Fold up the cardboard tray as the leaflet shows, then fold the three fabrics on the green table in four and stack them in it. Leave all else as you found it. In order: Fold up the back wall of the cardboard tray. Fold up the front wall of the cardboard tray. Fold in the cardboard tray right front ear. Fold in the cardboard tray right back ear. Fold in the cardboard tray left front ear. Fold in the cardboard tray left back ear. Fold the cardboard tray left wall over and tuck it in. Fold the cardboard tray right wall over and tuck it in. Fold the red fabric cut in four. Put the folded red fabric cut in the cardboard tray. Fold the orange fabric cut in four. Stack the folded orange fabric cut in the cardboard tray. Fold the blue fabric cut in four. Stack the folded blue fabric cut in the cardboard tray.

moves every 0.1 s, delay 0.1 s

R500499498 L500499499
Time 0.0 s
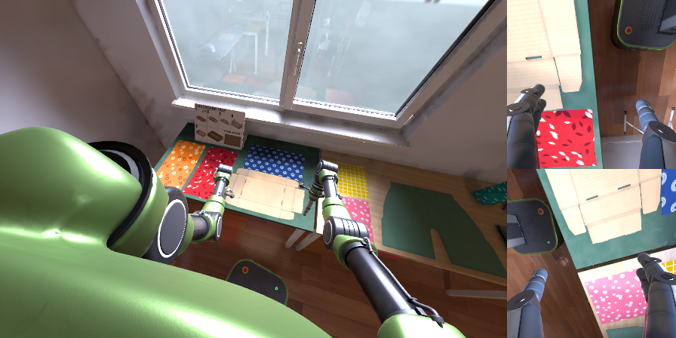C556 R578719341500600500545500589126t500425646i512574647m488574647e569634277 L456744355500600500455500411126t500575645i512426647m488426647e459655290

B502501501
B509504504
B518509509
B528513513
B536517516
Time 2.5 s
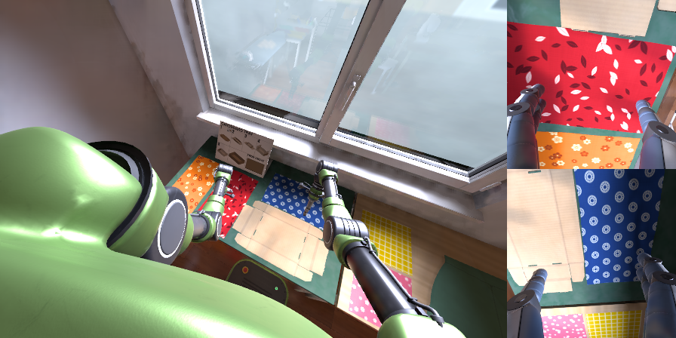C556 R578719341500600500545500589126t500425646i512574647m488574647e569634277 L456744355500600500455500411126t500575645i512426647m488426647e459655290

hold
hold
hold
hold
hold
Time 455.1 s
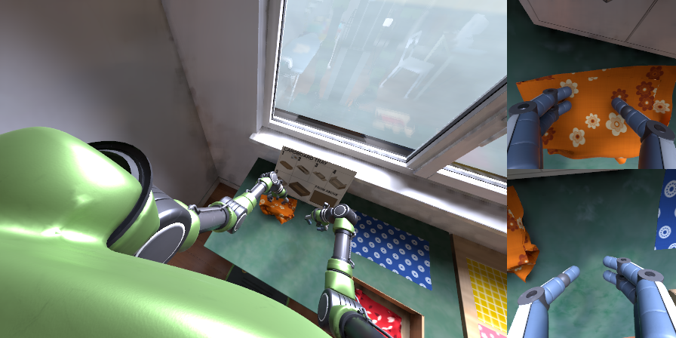C556 R583731314505600498589495455033t500474646i512525647m488524647e562658229 L538750356500600500594500466057t500538646i512464647m488464647e481649300

hold
Li500499500m500499500
hold
hold
Lt500495500i500505500m500505500
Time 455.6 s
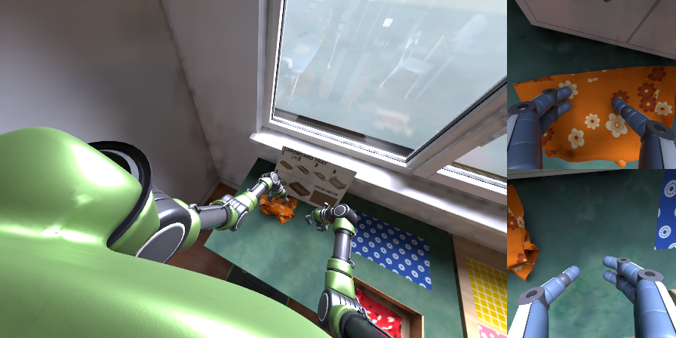C556 R583731314505600498589495455033t500474646i512525647m488524647e562658230 L539750356500600501594500466058t500538645i512463646m488463646e481649301

hold
hold
Lt500495500i500504501m500504501
Lt500495500i500504501m500504501
Lt500495500i500504500m500505500
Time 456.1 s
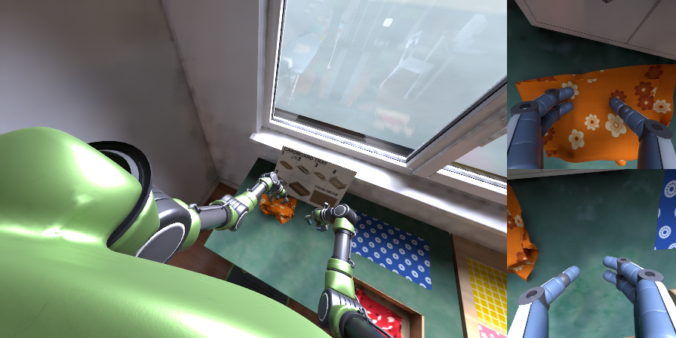C556 R583731314505600498589495455033t500474646i512525647m488524647e562658230 L538750357500600501594501466049t500533646i512467646m488467646e481649301

Lt500495500i500505500m500505500
Lt500495500i500505500m500505500
Lt500495500i500505500m500504500
Lt500495500i500505500m500504500
Lt500495500m500504500
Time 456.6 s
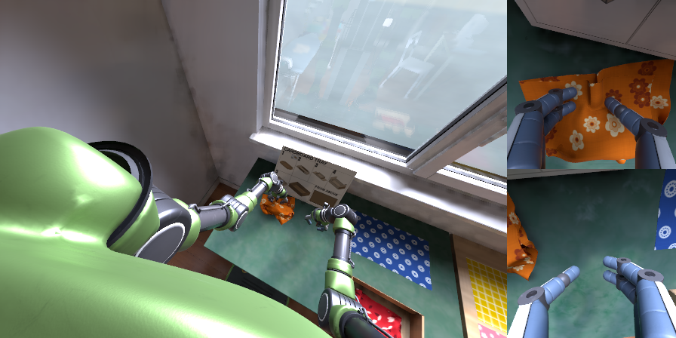C556 R583731314505600498589495455033t500474646i512525647m488524647e562658230 L539750357500600501594500466037t500526645i512472646m488471646e481649301

Lt500495500i500504500m500504500
Lt500495500i500504500m500504500
Lt500495500i500504500m500504500
Lt500495500i500504500m500504500
Lt500496500i500504500m500499500
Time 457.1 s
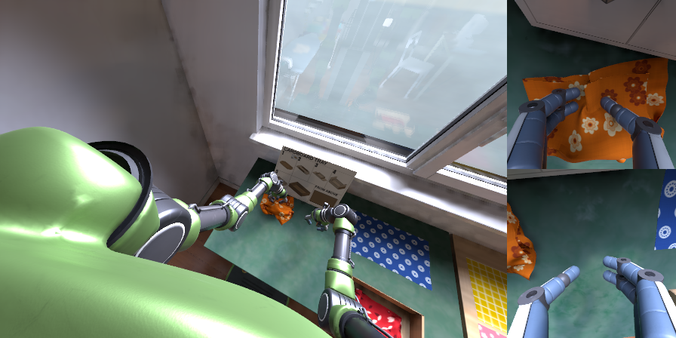C556 R583731314505600498589495455033t500474646i512525647m488524647e562658230 L539750356500600501594500466027t500519645i512477646m488475646e481649301

Lt500496500i500504500
Lt500496500i500504500
Lt500496501
Lt500496501i500504501
L498503498t500496500
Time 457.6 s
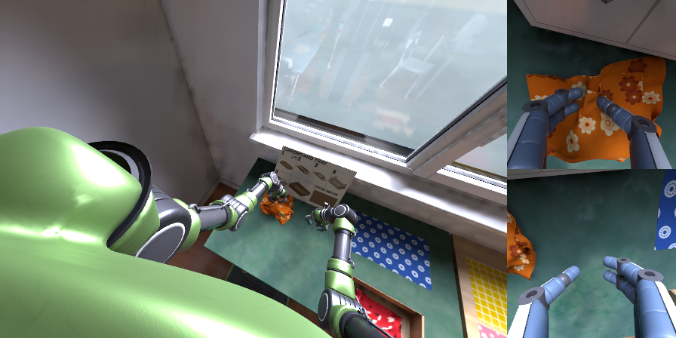C556 R583731314505600498589495455033t500474646i512525647m488524647e562658230 L539750356500600501594500466021t500515646i512480646m488474646e481649301

Lt500495500i500504500
Lt500494500i500505500m500499501
Li500505500
Lt500495500i500505500
Lt500495500i500505500
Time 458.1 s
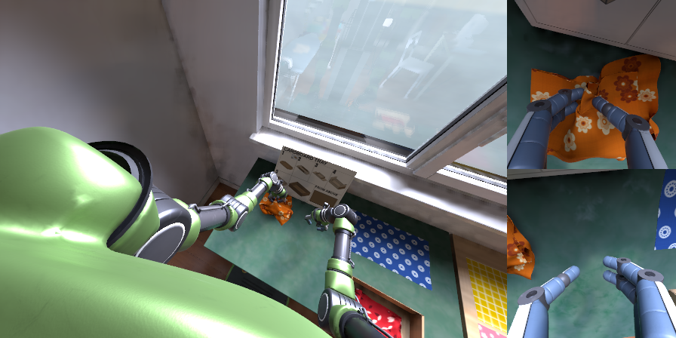C556 R583731314505600498589495455033t500474646i512525647m488524647e562658230 L539750357500600501594500466013t500508646i512483647m488474646e481649301

Lt500495500i500501500
Lt500495500
Lt500495498i500505499m500504500
Lt500485491i500514495m500513497
Lt500476484i500523491m500522493
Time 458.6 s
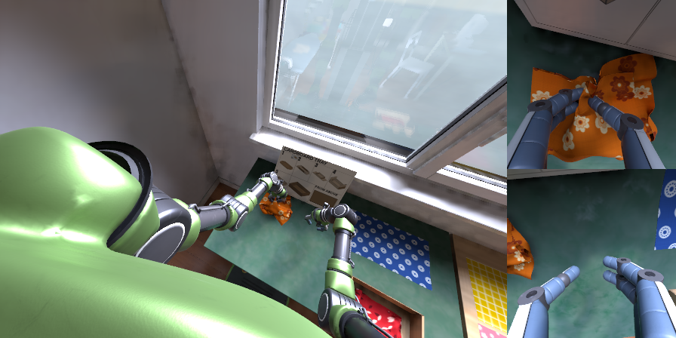C556 R583731314505600498589495455033t500474646i512525647m488524647e562658230 L538750357500600501594500466003t500501644i512486646m488477646e481649301

Lt500476483i500523490m500522492
hold
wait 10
L499498497
L499493497
L498489497
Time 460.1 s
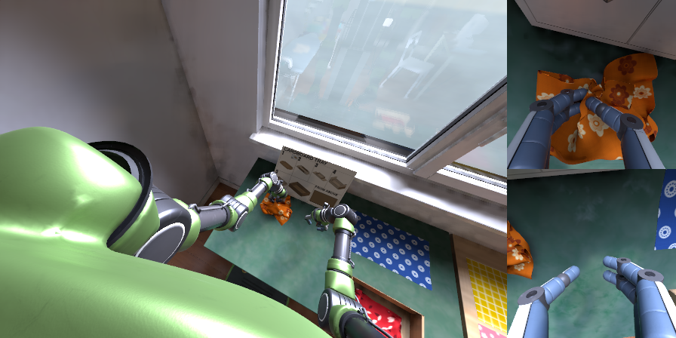C556 R583731314505600498589495455033t500474646i512525647m488524647e562658229 L538749356500600500594500466000t500500643i512487645m488483644e480649300

L498487496
L495486492
L494486488
L492487485
L492487484
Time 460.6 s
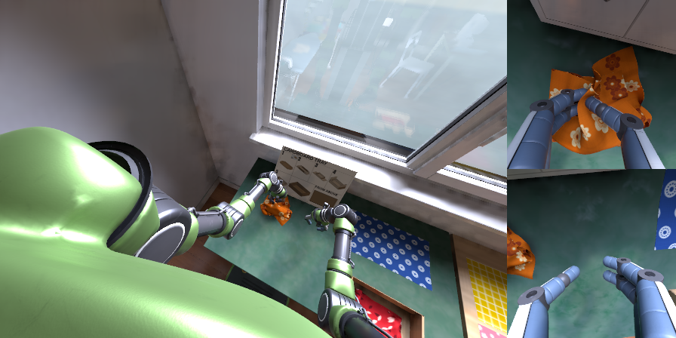C556 R583731313505600498589495455033t500474646i512525647m488524647e562658229 L537744353500600500594500466000t500499643i512487646m488483644e476653293

L492487484
L492488484
L494491488
hold
hold
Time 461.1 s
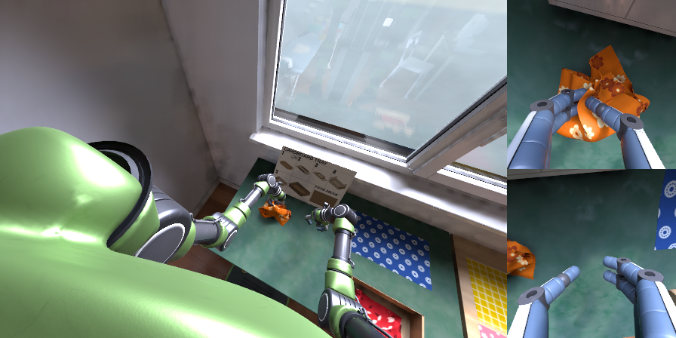C556 R583731314505600498589495455033t500474646i512525647m488524647e562658229 L534740348500600500594500466000t500499643i512487646m488483644e471656286

hold
hold
hold
hold
hold
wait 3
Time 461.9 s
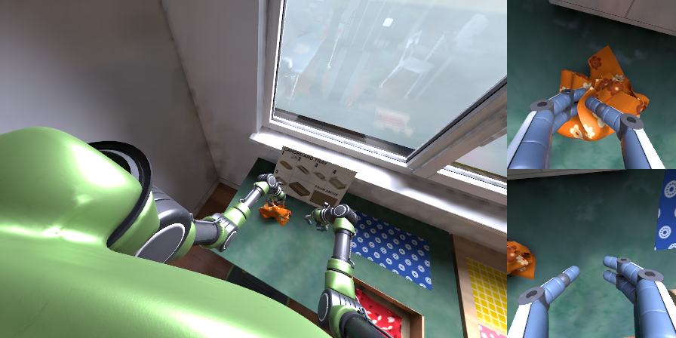C556 R583731314505600498589495455033t500474646i512525647m488524647e562658229 L534740347500600500594500466000t500499642i512487646m488483644e471656286

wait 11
Li500523490
hold
hold
hold
hold
hold
R491501496500504500500 L497492500
R483503492500508500500 L495484502
R476505489500511500500 L492478503
R474505489501511500500 L492476503
R474506489501512501500 L492475503
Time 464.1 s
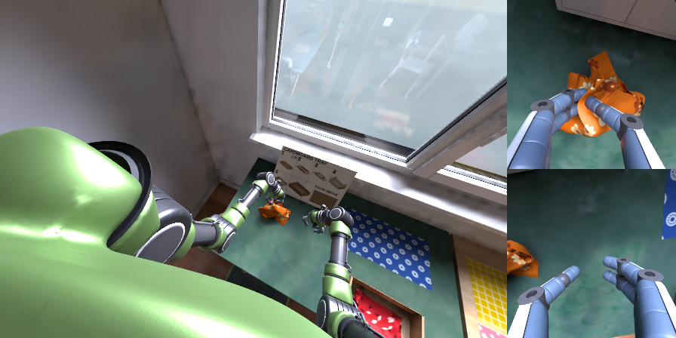C556 R577733311505600497584494446033t500474646i512525647m488524647e559658224 L532734348500600500594500466000t500499642i512487646m488484644e470656284

R474506489501512501500 L493475503
R475506489501512501500 L493476503
R475505489501512500500 L493476503
R474505488501512501500 L492476503
R475504489501511501500 L493477502
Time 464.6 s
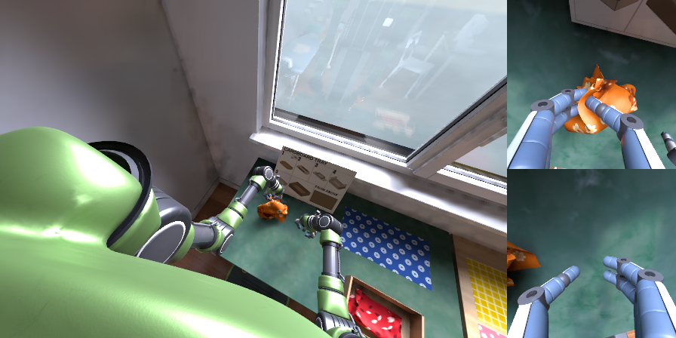C556 R566735307503600497573496432033t500474646i512525647m488524647e556659215 L529724350500600500594500466000t500499642i512487646m488484644e468657282

R483504491500508501500 L495483501
R491502495500504500500 L497491500
hold
hold
hold
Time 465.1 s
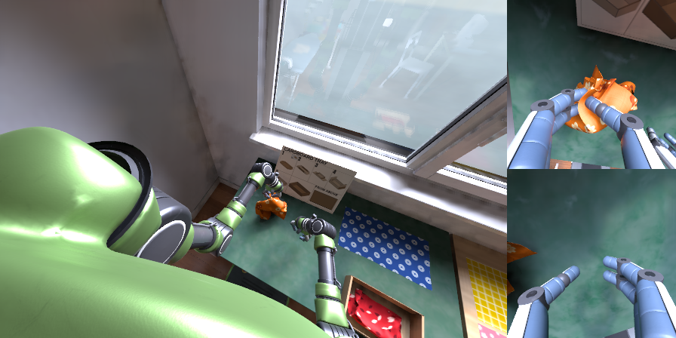C556 R562736305503600497568496427033t500474646i512525647m488524647e555659212 L528720351500600500594500466000t500499642i512487646m488484644e467657282

hold
hold
hold
hold
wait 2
L500499500
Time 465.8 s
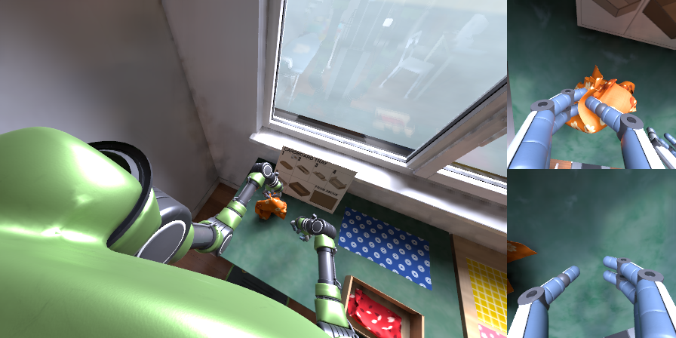C556 R562736305503600497568496427033t500474646i512525647m488524647e555659212 L528720350500600500594500466000t500499642i512487646m488484644e467657282

hold
hold
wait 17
L491500499500499500500
L482501500
L475501500500498500500
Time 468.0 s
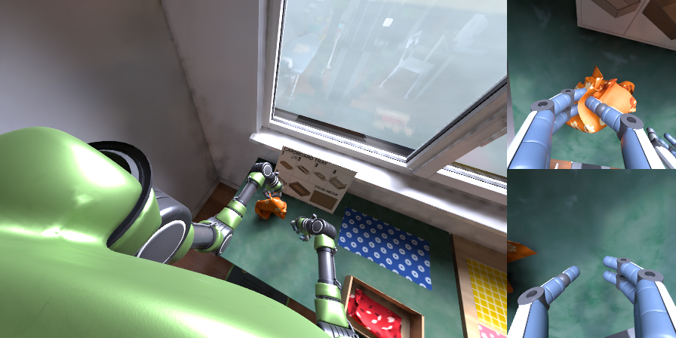C556 R562736305503600497568496427033t500474646i512525647m488524647e555659211 L527720351500600500594500466000t500499642i512487646m488484644e467657281

L473501500500498500500
L473501500500498500500
L473501500500498500500
L473502499500497500500
L473501500500497500500
